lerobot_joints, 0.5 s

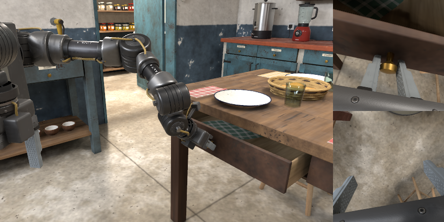R joints 139 29 -124 139 -54 22 -165, 368 -212 842, 0 0 -100, 0 100 0, 110. L joints 91 10 -118 71 -81 -38 24, 697 273 673, 54 54 -64, 71 -70 0, 26. Torso joints 503. Camera 656 -510 1084, -12 93 -35, 99 13 0
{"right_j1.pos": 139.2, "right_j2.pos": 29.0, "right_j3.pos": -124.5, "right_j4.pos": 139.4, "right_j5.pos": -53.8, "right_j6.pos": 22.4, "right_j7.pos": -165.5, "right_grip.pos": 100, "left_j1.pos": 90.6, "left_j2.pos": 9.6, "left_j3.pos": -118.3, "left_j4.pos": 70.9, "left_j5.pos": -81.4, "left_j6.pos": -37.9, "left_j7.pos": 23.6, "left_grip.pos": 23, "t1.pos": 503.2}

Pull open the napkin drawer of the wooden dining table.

{"right_j1.pos": 139.3, "right_j2.pos": 29.1, "right_j3.pos": -124.5, "right_j4.pos": 139.5, "right_j5.pos": -53.8, "right_j6.pos": 22.3, "right_j7.pos": -165.5, "right_grip.pos": 100, "left_j1.pos": 97.3, "left_j2.pos": -4.0, "left_j3.pos": -131.4, "left_j4.pos": 86.6, "left_j5.pos": -85.9, "left_j6.pos": -24.2, "left_j7.pos": 51.4, "left_grip.pos": 0, "t1.pos": 503.3}
